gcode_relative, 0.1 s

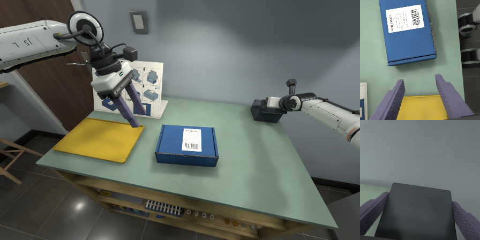R 827 -365 888, 79 -2 -61, -2 -100 0, 120. L 468 217 1021, 2 -24 -97, -100 -6 -1, 60. Base. Head 10 42. Camera 155 13 1318, 73 13 -67, 17 -98 0

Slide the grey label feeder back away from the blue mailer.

T1 G91 G1 X-0.4 Y0.4 Z0.3 A0.0 B0.0 C0.0 S128.0
